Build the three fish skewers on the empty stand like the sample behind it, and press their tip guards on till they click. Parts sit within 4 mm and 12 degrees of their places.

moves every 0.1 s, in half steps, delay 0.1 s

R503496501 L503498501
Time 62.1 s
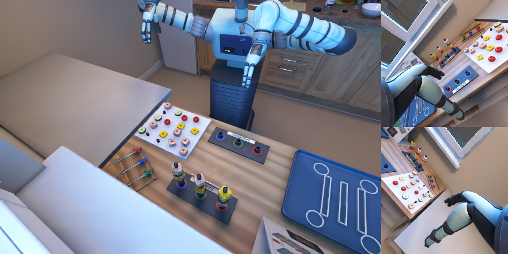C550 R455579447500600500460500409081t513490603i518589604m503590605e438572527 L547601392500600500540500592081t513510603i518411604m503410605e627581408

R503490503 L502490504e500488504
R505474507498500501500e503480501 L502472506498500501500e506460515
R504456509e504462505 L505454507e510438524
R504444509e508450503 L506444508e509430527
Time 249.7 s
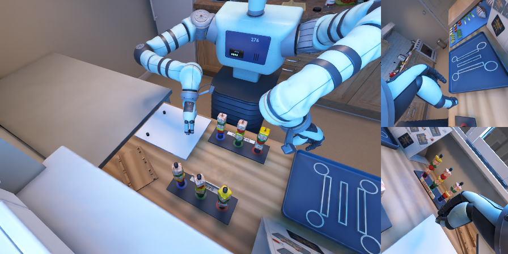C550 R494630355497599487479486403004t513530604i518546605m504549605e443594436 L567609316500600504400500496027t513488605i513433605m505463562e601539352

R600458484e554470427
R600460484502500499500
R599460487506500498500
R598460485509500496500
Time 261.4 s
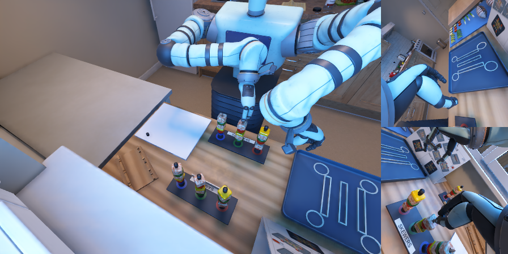C550 R539615355500600500480500402005t513529605i517546605m504548605e475578406 L567609316500600504400500496027t513488605i513433605m505463562e601539352

Rt499503499m500497499
Ri500501500
R498498505
Rt499504499i500499500m500496498
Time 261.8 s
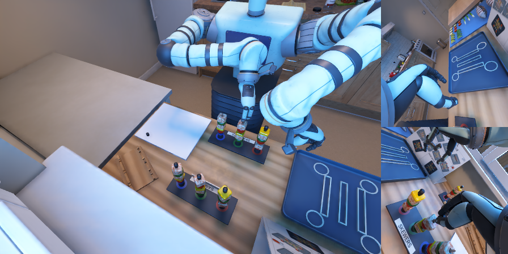C550 R539615355500600500480500402006t513529604i517547605m504549606e475578406 L567609316500600504400500496027t513488605i513433605m505463562e601539352

hold
R497496503
hold
hold
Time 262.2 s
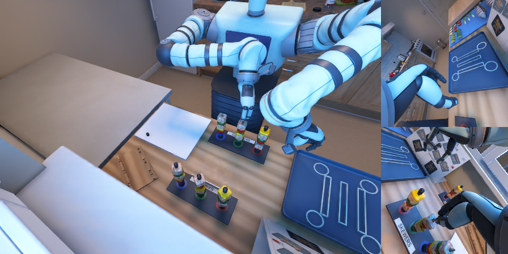C550 R539615355500600500480500402005t513529604i517546605m504548605e475579406 L567609316500600504400500496027t513488605i513433605m505463562e601539352

R502504504497500503500
R503512503496500506500
R503514503
R501512502
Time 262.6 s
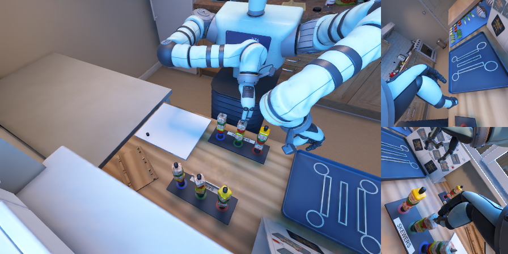C550 R539617355497600498480498402005t513529604i517546605m504548605e476579406 L567609316500600504400500496027t513488605i513433605m505463562e601539352

R499508503t498503499i500501500
R499504503498500501500
hold
Rt499504499i500499500
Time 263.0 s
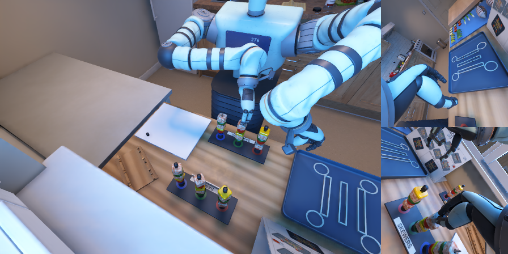C550 R539619355497600498480497402006t512529604i517547605m504548605e476581406 L567609316500600504400500496027t513488605i513433605m505463562e601539352

Rt499505498
hold
Rt500504499m500497499
Rt500501500m500499500
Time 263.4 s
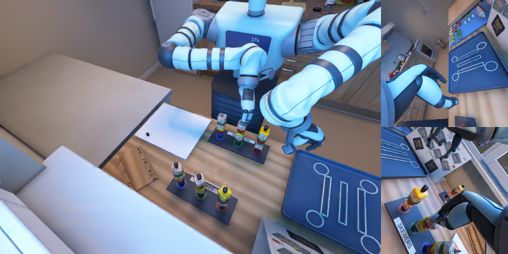C550 R539619355497600498480497402005t512530604i518546605m504549605e476581406 L567609316500600504400500496027t513488605i513433605m505463562e601539352

Rt500499500i500501500m500501500
Rt500498500i500502500
Rt500498500i500503500m500502499
Rt500497500i500503500m500502500
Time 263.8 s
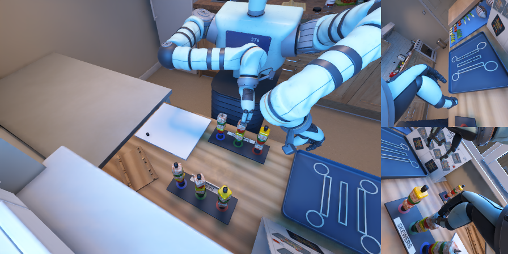C550 R539619355497600498480497402008t512528604i518547605m503550606e476581406 L567609316500600504400500496027t513488605i513433605m505463562e601539352

Rt500495500i500507500m500506500
Rt500494500i500508500m500507500
hold
hold
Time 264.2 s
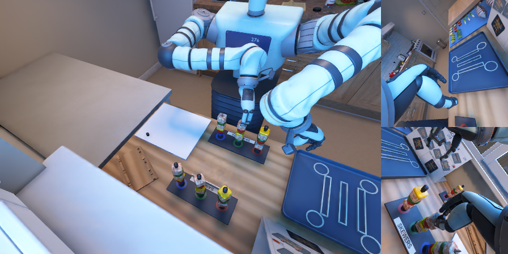C550 R539619355497600498480497402021t512522604i518555605m503556605e476581406 L567609316500600504400500496027t513488605i513433605m505463562e601539352

R500494504
R500474504
R493456505499502498500
R459458511500510494500
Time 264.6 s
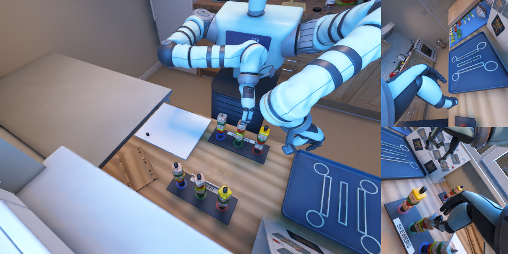C550 R539614355497600498479497402024t512521604i518557605m503558605e475577406 L567609316500600504400500496027t513488605i513433605m505463562e601539352

R422470516502520488500i500501500
R400484521500526480500e420514551
R394496521499528472500e412536565
R392506522499528466500e412548579
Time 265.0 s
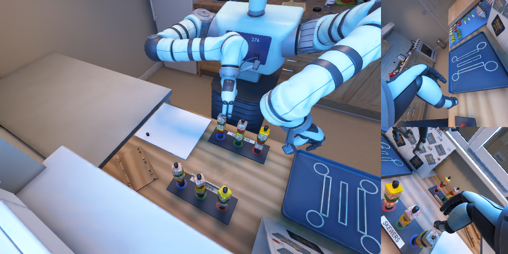C550 R522611358509600497464501407024t512521604i518558605m503558605e463577413 L567609316500600504400500496027t513488605i513433605m505463562e601539352

R395514523496528465500
R398524521492528466500
R400532521492528471500
R403538522495528478500
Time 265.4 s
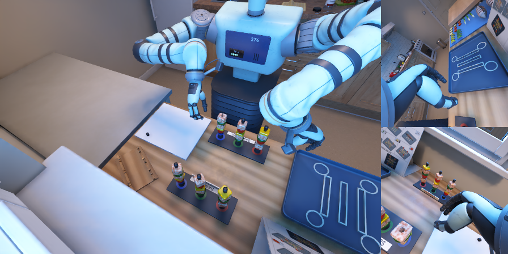C550 R500615362534593489447509416024t512521604i518558605m503558605e445588433 L567609316500600504400500496027t513488605i513433605m505463562e601539352

R407540522496528486500
R410540518499528498500
R412540518503528507500
R412540518509528516500e494510526
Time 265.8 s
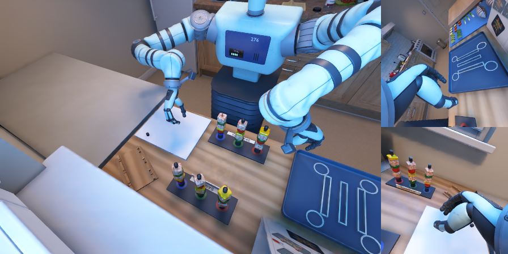C550 R479624365537591480431512429024t512521604i518558605m503558605e437595450 L567609317500600504400500496027t513488605i513433605m505463562e601539352

R412540518516528523500
R413540515521528528500
R415540514523528529500
R417538515524528527500
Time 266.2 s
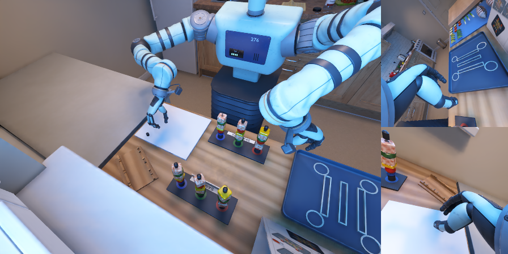C550 R455636369514598487414506449024t512521604i518558605m503558605e435595454 L567609316500600504400500496027t513488605i513433605m505463562e601539352

R421536514523528523500
R437538511518524516500
R459538506513518510500
R480528504507512506500
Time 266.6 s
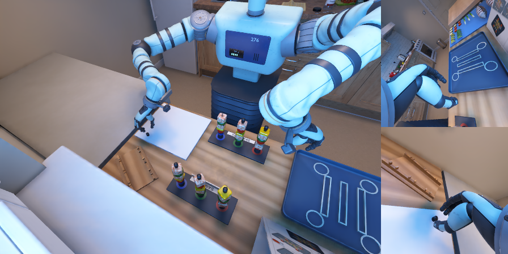C550 R441645372502600499406501466024t512521604i518558605m503558605e437597451 L567609316500600504400500496027t513488605i513433605m505463562e601539352

R494514502502506504500
R501506502
hold
hold
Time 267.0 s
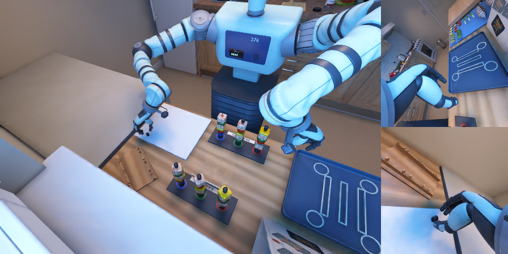C550 R440647372500600500405500468024t512521604i518558605m503558605e437598450 L567609316500600504400500496027t513488605i513433605m505463562e601539352

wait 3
R504496500
hold
R503496501
hold
hold
R502510499500502500500t500505500i500496500m500495500
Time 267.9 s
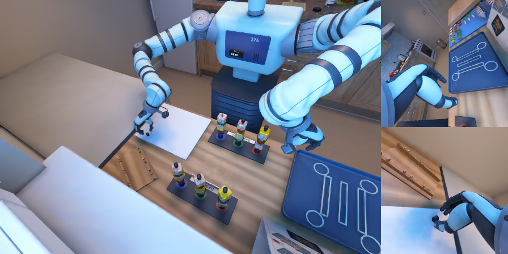C550 R440647371500600500405500468024t512521604i518558605m503558605e437598450 L567609316500600504400500496027t513488605i513433605m505463562e601539352

R501524497i500491500
R500524500t500505500i500491500m500495500
R501514502t500504500i500496500m500495500
R501504502t500504500i500497500m500495500
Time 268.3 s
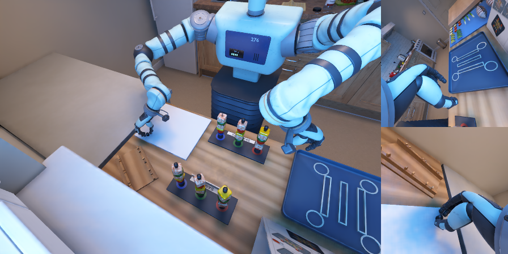C550 R440652371500600500405500469013t512526604i518550605m503553605e438601450 L567609316500600504400500496027t513488605i513433605m505463562e601539352

Rt500504500
Rt500503499m500499499
Rt501506498i500496499m500498499
Rt501507497i500495498
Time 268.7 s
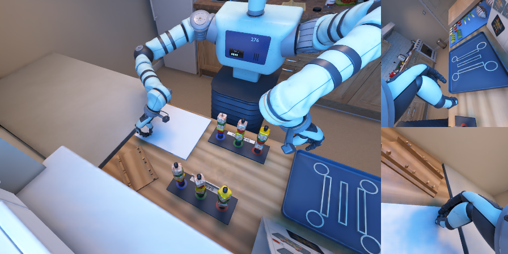C550 R440653371500600500405500469008t513528605i518548605m503549605e438601450 L567609316500600504400500496027t513488605i513433605m505463562e601539352

Ri500495498m500497499
Rt500504499i500497499
R503494503t499502500i499499500
R505476502
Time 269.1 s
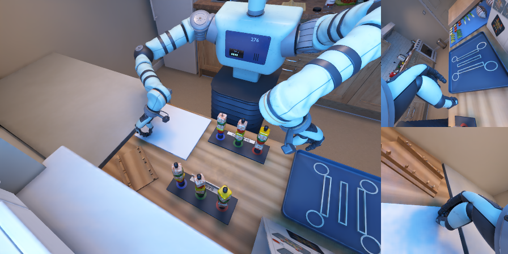C550 R440653371500600500405500469005t513530603i518546604m503549605e438601450 L567609316500600504400500496027t513488605i513433605m505463562e601539352

R509454501t500503499
R528448499500494500500t500504499i500498499
R551450498500488500500
R576452494500484500500
